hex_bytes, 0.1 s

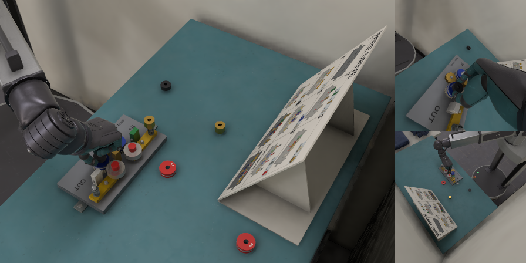R -208 830 615, 0 100 0, 48 0 88, 7, tips 15 29 122, 16 66 123, 6 35 83, -8 30 75, -17 31 67. Base. Camera 890, 1 77 63, 100 -1 0

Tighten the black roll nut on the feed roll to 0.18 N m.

7FC7FA8008077F6A81FFF8008008008057DE7FF8007F67ED8017FD7F27FA7F97ED800800800
